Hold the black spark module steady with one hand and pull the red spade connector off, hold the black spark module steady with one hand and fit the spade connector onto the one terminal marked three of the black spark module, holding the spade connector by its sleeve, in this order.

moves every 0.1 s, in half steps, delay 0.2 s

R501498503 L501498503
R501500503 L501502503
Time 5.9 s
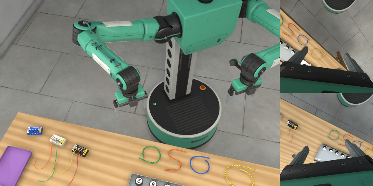C553 R488770435501600500593499537110e435727512 L604768446500600500593500536110e674735505

R501508503e502508497 L502510504e497512498
R501520505e502520497 L502520504e497524498
R501532505e501532498 L501532503e497536498
R501540503e501538498 L501540503e497542498
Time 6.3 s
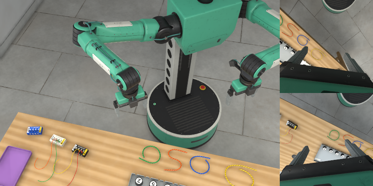C553 R488773435501600500593499537110e435729512 L604771446500600500593500536110e674737504

R501550503e502544497 L501550503e498548499
R501548503e502546497 L502550504e498550499
R501546503e502546497 L502546504e497550498
R501542503e502542497 L501542503e497546498
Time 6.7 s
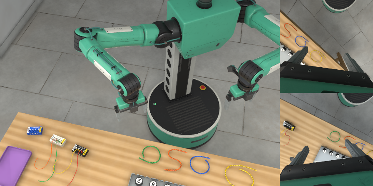C553 R488783435501600500593499537110e435739512 L604781446500600500593500536110e674747504

R501538505e502538497 L501538503e497542498
R502534504e501534498 L501536503e497540498
R501534503e504534498 L502534504e497538498
R501538503e504538498 L501538503e497542498
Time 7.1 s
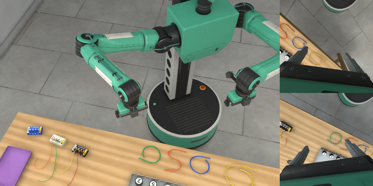C553 R488792435501600500593499537110e435747511 L604790446500600500593500536110e674755504

R501542503e501542498 L501542503e497544498
R501538503e501538498 L501540503e497542498
R501536503e503536499 L502536504e497540498
R501538503e503538499 L502538504e497544498
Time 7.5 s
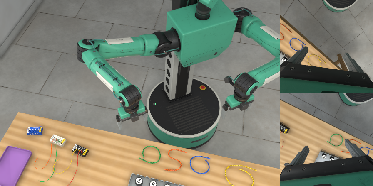C553 R488800435501600500593499537110e435756511 L604799446500600500593500536110e674764504

R501540503e501542498 L501540503e497546498
R501538503e501538498 L502540501e497542498
R500536504e501536498 L501536503e497540498
R501534505e503534499 L501536503e497540498
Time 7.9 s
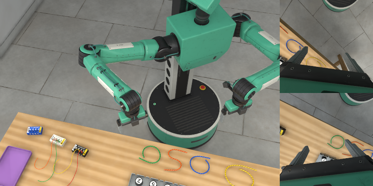C553 R488809435501600500593499537110e435765511 L604807446500600500593500536110e674773504

R502536504e504538498 L501538503e497542498
R501538503e504538498 L501538503e496542500
R501532503e504536498 L501532503e496540500
R501520503e504526498 L501520503e496530500
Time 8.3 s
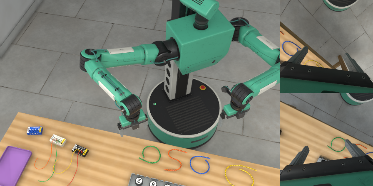C553 R488817435501600500593499537110e435773512 L604815446500600500593500536110e674781504

R501508503 L501510503
hold
hold
hold
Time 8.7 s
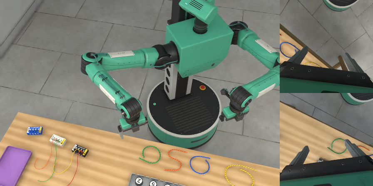C553 R488820435501600500593499537110e435776512 L604818446500600500593500536110e674785504

R501500503
hold
L498498503499498502500
R496498502500498500500 L493498503498496503500e497492501
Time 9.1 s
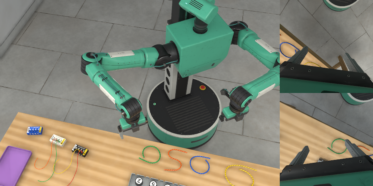C553 R488820435501600500593499537110e435777512 L604818446500600500593500536110e674785504

R490498501500496500500 L483500501498490508500e497494501
R485498502500496500497 L473500502495486511496
R480498502500494500500 L460502501495480516500
R474498500500492500497 L451504500496476518497
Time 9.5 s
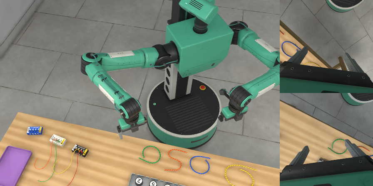C553 R486820435501600500592499539107e434778512 L601819446495600498591505542106e674784505

R468498499499490502500 L444504499495472523500
R462498498499488502497e493516507 L442504500495472523500
R454498498500486500500e494504513 L442502500497472524500
R447498498500484500497e496490518 L439502500498472527495
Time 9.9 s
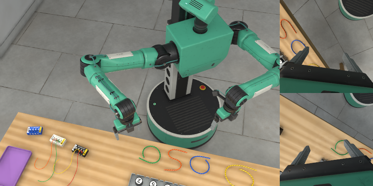C553 R479820434501600500589499545101e432783513 L589820445481598493579519558103e672788503

R444496499500482500500e496482521 L442502500498470527500
R444496499499482502496e499476521 L442502500500472526500
R441498497499482502500e498482518 L441500501502472527500
R441498497499482502497e497496512 L441500501502474527496
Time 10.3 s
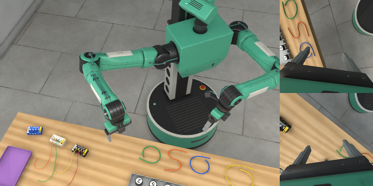C553 R468820433501600500583499556094e431780518 L577820445466593487561533572098e671792502

R441498497500482500500 L442502500502474527500
R443498498500482500497 L442502500504474528497
R443500498499482502500 L442502500506474529500
R444500496499482502496 L442500500507476530500
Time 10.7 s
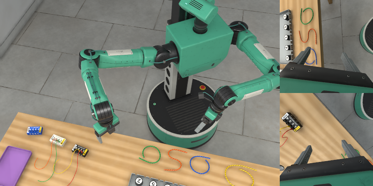C553 R455820431501600500574499567088e430780521 L564821444451585481538540583091e668797501

R444502496501482503500 L442500500507476530500
R444506496502482501497 L442500500508476529495
R443508498500484500500 L442502500510478530500
R443508498499484502497 L441504501510480530500
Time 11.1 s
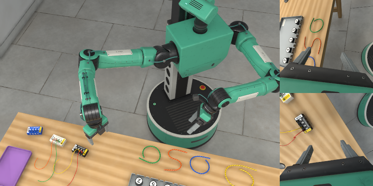C553 R445821430501600500566499575081e430781521 L553822444440576477517541590086e666802499

R445512497499484502500 L441510501509480531500
R448516497499484502497 L442514500512480531495
R448520497500484500500 L440522499513482532500
R450520498500484500500 L439526500513482532500
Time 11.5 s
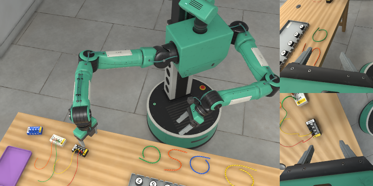C553 R432825429501600500556500583075e429784521 L539824443427563472492534594081e660811498

R456522499499486502500 L439530500513482532500
R462520500499490502496 L441534501513484532495
R467518501499492502500 L441536501513486532500
R472516499499492502500 L441538501516488531500
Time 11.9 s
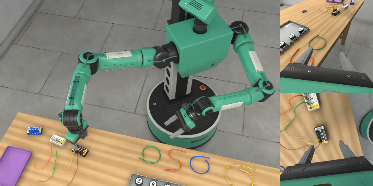C553 R422830428501600500547500588071e429786521 L526830442418548468475520595076e654823498

R477512500500492500500e502506489 L448532501514490527500
R481508500500494500500 L460526501511492523500
R487504502 L470518503508494517500
R493502503499498502500 L482512503505496510497
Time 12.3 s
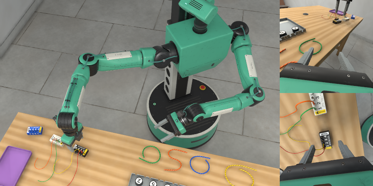C553 R416833427501600500542500591071e429787520 L515838442413535466465504594076e646835500

L491504504501498505500
L499500502
hold
hold
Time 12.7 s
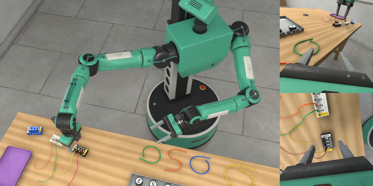C553 R415833427500600500541500591071e429787520 L512840442412531465463500593076e643839501

hold
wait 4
R501496505 L502496504
hold
hold
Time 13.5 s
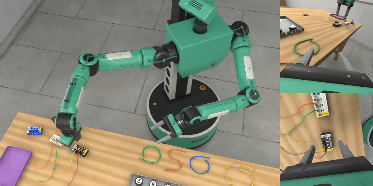C553 R415833427500600500541500591071e429786520 L512840442412531465463500593073e643839501

R502496504
hold
R502498504500500500496
R501502503
R501510503500500500493
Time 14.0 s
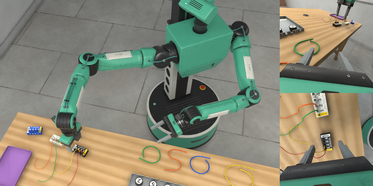C553 R416833427500600500541500591067e429786520 L512839442412531465463500593073e643839501

R500524504
R500540504500498500493
R501546503
R501546503500500500497
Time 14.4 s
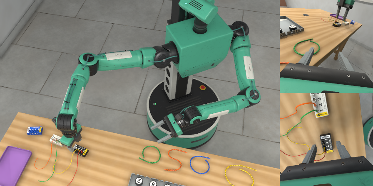C553 R415838427500600500541500591053e429787520 L512839442412531465463500593073e643839501

R501538503
R501526503
R501512503
hold
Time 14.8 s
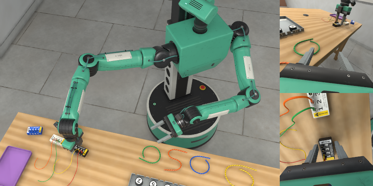C553 R415847427500600500541500591050e429788520 L512839442412531465463500593073e643839501

R502498504
R502498504500500500460
R501498503500500500460
R501496503500500500460
